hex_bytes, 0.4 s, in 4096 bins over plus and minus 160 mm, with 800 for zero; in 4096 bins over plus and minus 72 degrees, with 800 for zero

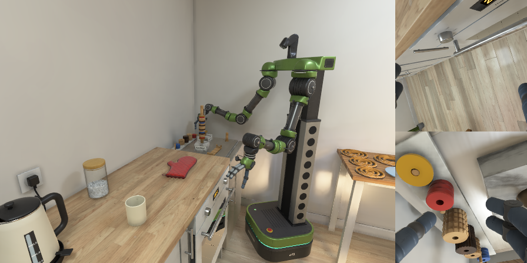R 4 556 2031, -25 92 -30, 75 -1 -66, 55, tips 0 -37 145, 12 36 147, -12 35 147. L 207 578 1020, -55 74 -40, 60 68 43, 126, tips 0 75 145, 12 -74 147, -12 -74 147. Base. Camera 1513, 0 28 96, 100 1 0

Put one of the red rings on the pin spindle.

7A36E198D7FC7F57FE910800800800800800800800800800800800800800800800000800800800800800800800800800800800800
